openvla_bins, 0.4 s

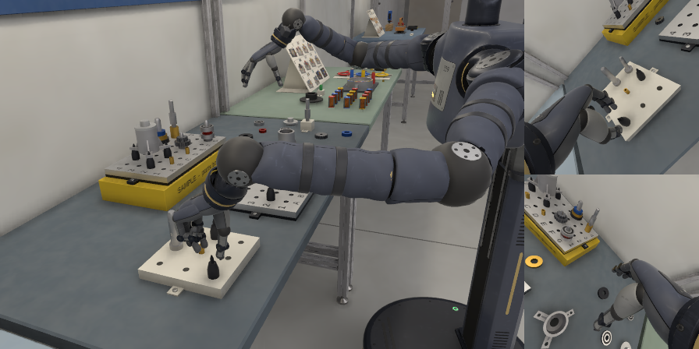R 2 -305 1406, 4 92 40, -99 -1 13, 96, tips 15 -12 123, 21 106 124, 4 106 125, -13 107 122, -28 104 102. L -94 132 757, 5 91 41, 79 21 -57, 32, tips 15 -23 125, 24 -70 126, 6 -71 125, -10 -40 66, -22 -39 59. Base. Camera 504, -4 -92 -40

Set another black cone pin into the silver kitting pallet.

128 128 128 128 128 128 255 128 128 128 128 128 128 128 128 128 128 128 128 128 128 128 128 134 131 128 128 128 87 128 128 128 128 128 128 128 128 128 128 128 128 128 128 128 128 128 128
